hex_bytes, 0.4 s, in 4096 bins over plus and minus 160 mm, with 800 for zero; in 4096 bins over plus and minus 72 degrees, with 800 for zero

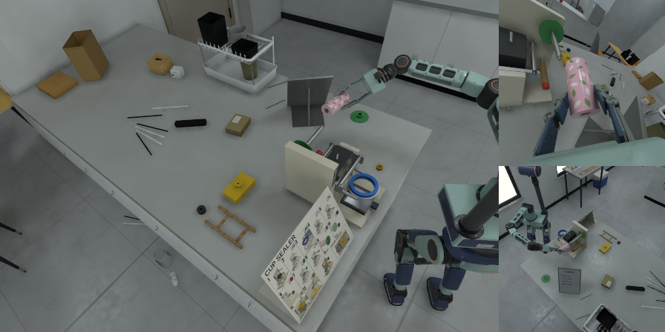R 313 938 1086, -88 44 -18, -46 -69 56, 57. Base. Camera 1243, -9 78 62, 99 11 0

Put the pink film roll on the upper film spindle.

88F6919B888E865756B16800800800
